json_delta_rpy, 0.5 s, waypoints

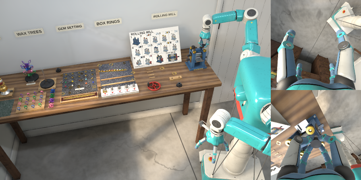R 308 -572 195, 0 -2 -100, -52 86 -1, 22, tips 0 -17 123, 17 0 123, 0 18 123, -18 0 122. L 347 430 227, 1 0 -100, 0 -100 0, 126, tips 0 73 123, 73 0 123, 0 -73 123, -73 0 123. Base. Camera 579 1159 1252, 13 -73 -67, -99 -13 -5

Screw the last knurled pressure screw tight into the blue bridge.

{"right": {"position": {"x": -0.4, "y": 0.5, "z": 4.2}, "rotation": {"roll": -0.1, "pitch": -0.1, "yaw": 1.8}, "grip": 0.19, "thumb": {"thumb_x": 0.0, "thumb_y": -2.4, "thumb_z": 0.2}, "index": {"index_x": 2.3, "index_y": 0.0, "index_z": 0.2}, "middle": {"middle_x": 0.0, "middle_y": 2.2, "middle_z": 0.2}, "ring": {"ring_x": -2.3, "ring_y": 0.0, "ring_z": 0.3}}, "left": {"position": {"x": 0.1, "y": 0.5, "z": 0.0}}}
